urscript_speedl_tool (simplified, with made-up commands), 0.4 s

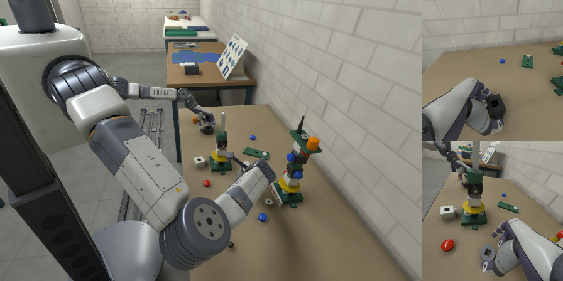R 112 619 590, -37 91 16, 40 0 92, 38, tips 15 10 124, 15 84 126, 6 43 74, -10 40 66, -22 39 59. L -2 642 994, 17 84 -51, -95 0 -31, 31, tips 15 -13 124, 15 -76 125, 6 -43 72, -10 -40 64, -21 -39 58. Base. Camera 669, 1 59 81, 100 -3 0

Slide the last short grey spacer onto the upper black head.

right: speedl(in_tool([0.000, 0.000, 0.000, 0.00, 0.00, 0.00]), a=5)
right: rq_move(153)
right: set_thumb([0.000, 0.000, 0.000])
right: set_index([0.000, 0.000, 0.000])
right: set_middle([0.000, 0.000, 0.000])
right: set_ring([0.000, 0.000, 0.000])
right: set_little([0.000, 0.000, 0.000])
left: speedl(in_tool([0.150, 0.008, -0.075, -0.03, 0.00, 0.05]), a=5)
left: rq_move(214)
left: set_thumb([0.001, -0.013, -0.003])
left: set_index([0.003, 0.013, -0.004])
left: set_middle([0.000, 0.000, -0.007])
left: set_ring([0.000, 0.000, -0.008])
left: set_little([0.000, -0.002, -0.007])
set_base([0.000, 0.000, 0.000])
